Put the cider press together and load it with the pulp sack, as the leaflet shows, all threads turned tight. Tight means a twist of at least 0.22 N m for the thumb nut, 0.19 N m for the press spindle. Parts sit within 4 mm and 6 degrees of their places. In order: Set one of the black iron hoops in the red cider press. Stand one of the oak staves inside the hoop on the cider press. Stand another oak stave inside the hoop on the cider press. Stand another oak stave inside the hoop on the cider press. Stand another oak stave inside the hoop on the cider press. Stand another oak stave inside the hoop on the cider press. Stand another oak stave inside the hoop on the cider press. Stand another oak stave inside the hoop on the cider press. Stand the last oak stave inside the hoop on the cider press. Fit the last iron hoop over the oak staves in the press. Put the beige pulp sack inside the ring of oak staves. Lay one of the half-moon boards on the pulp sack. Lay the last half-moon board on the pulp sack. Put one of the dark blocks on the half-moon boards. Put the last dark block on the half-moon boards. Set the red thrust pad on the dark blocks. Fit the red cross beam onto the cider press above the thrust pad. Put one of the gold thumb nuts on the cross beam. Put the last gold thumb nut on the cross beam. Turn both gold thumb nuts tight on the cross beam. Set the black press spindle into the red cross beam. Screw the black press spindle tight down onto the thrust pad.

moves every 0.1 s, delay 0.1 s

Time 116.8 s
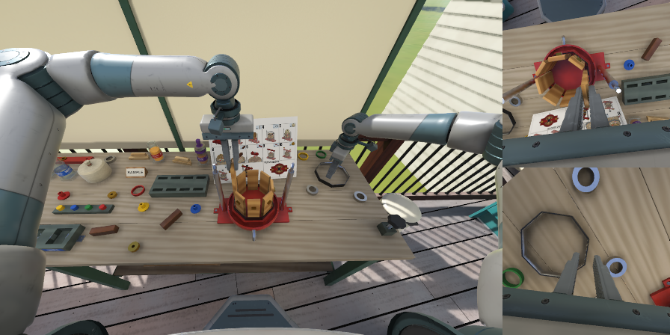C547 R589648382500600500435500424028e629547314 L481600346500600500400500499011e397528333 E499546

L498527498
L499513498
hold
L499501499
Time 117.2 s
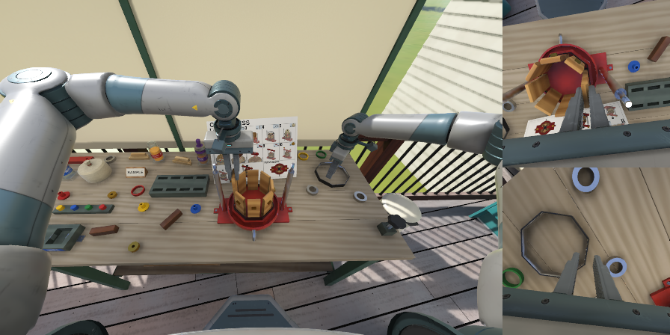C547 R589648382500600500435500424028e629547314 L481609345500600500400500499011e397536334 E499546

hold
hold
hold
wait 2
L498499499
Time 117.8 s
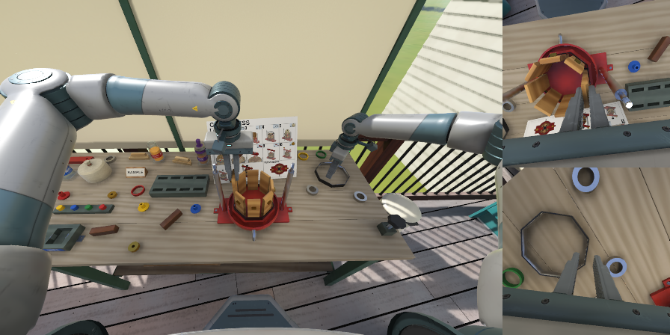C547 R589648382500600500435500424028e629547314 L481610346500600500400500499011e397537334 E499546

hold
hold
L499504499
L499510499
L499519499
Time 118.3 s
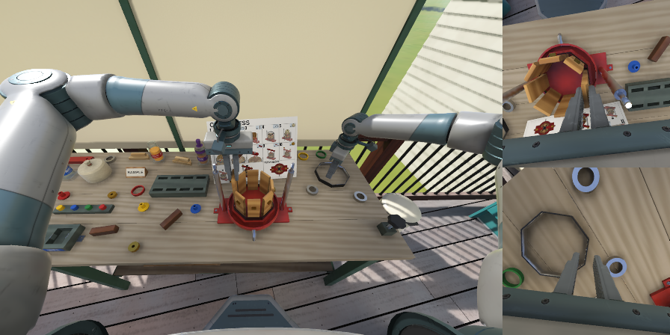C547 R589648382500600500435500424028e629547314 L481610346500600500400500499011e397537334 E499546

L499525499
L499528499
L499529499
L499523499
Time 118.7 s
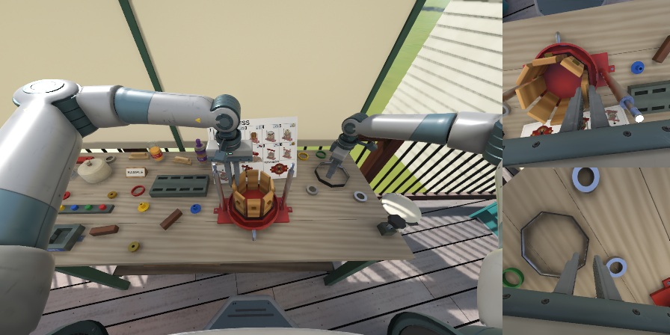C547 R589648382500600500435500424028e629547314 L481618346500600500400500499011e397541335 E499546

L499518498
hold
hold
L499501499
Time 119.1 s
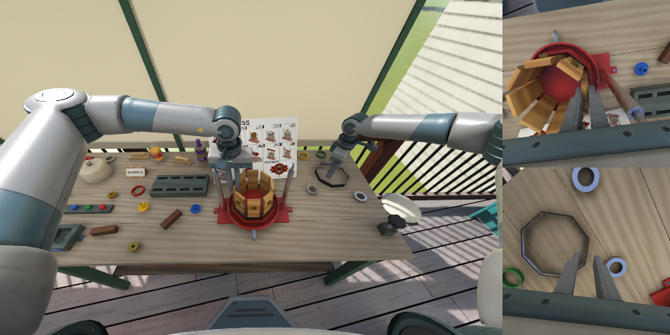C547 R589648382500600500435500424028e629547314 L481624346500600500400500499011e397546335 E499546

hold
hold
R499508499
R499517499
R499529499
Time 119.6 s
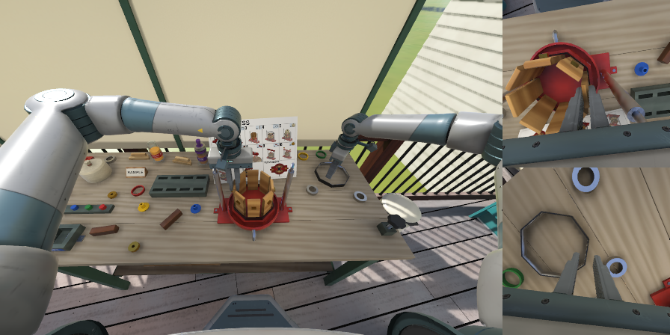C547 R589649382500600500435500424028e629547314 L481624346500600500400500499011e397546335 E499546

R499534499
R499532499
R499525499
R499515499
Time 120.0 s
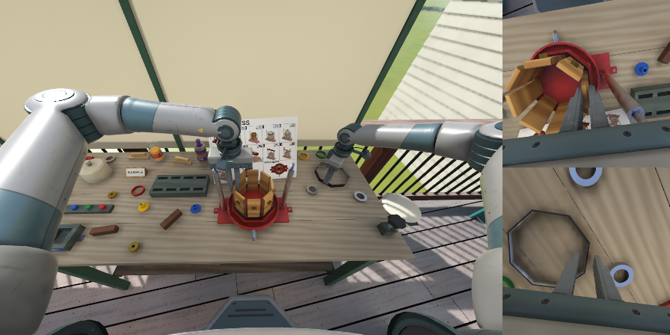C547 R589660382500600500435500424028e627553316 L481624346500600500400500499011e397546335 E499546

hold
R499501499
hold
hold
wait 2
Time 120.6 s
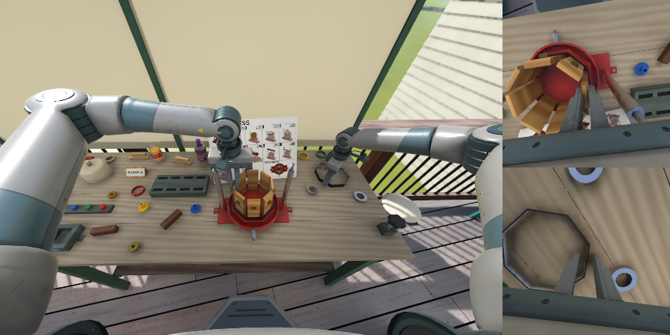C547 R589662382500600500435500424028e627555316 L481624346500600500400500499011e397546335 E499546

R498499499
R497499499
hold
hold
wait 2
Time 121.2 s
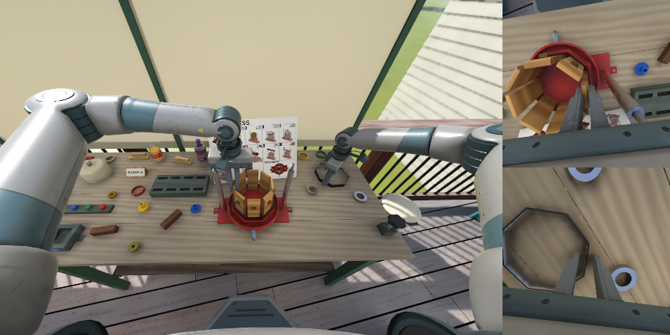C547 R588663382500600500435500424028e627555317 L481624346500600500400500499011e397546335 E499546

R499498499500500500472 L499500499500500500515
hold
hold
hold
